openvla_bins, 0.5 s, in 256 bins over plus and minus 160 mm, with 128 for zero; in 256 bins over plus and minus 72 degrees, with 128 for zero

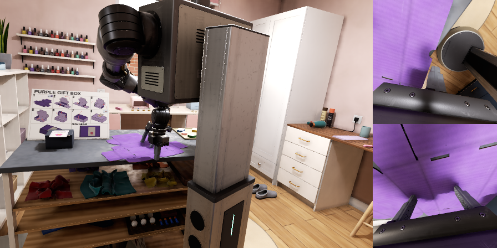R -229 111 1282, -42 90 -8, 64 23 -74, 93. L -147 166 1094, -11 97 20, 71 22 -67, 0. Base. Camera 1238, 9 -97 -23

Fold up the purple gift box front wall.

127 135 130 128 128 128 216 123 128 134 131 129 126 0 128 128 128
